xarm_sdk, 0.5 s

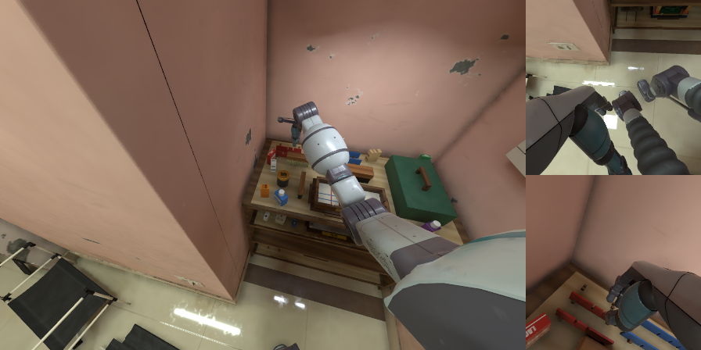R 846 -470 857, 0 1 -100, 83 -55 -1, 15, tips 21 40 153, 34 76 155, 9 75 155. L 74 144 673, -78 -4 -63, -63 -3 78, 119, tips 21 14 152, 30 -130 154, 6 -130 154. Base. Camera 170 -27 1477, 62 -24 -75, -36 -93 0
right.set_servo_cartesian([845.5, -469.7, 856.6, -179.4, -0.6, 56.5])
right.set_gripper_position(108)
right.move_thumb(21.4, 40.1, 153.4)
right.move_index(33.6, 75.8, 154.6)
right.move_middle(9.5, 75.4, 154.5)
left.set_servo_cartesian([74.4, 144.0, 673.4, 129.0, -0.4, -87.0])
left.set_gripper_position(850)
left.move_thumb(21.4, 13.5, 151.9)
left.move_index(29.9, -129.6, 153.6)
left.move_middle(5.8, -130.1, 154.5)
base.move(0.0, 0.0, 0.0)

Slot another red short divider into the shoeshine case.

right.set_servo_cartesian([850.9, -469.4, 840.1, -180.0, 0.0, 54.9])
right.move_thumb(21.5, 39.9, 153.4)
right.move_index(33.6, 76.1, 154.6)
left.set_servo_cartesian([73.7, 143.6, 673.4, 129.0, -0.4, -87.0])
base.move(-0.1, 0.1, 0.0)
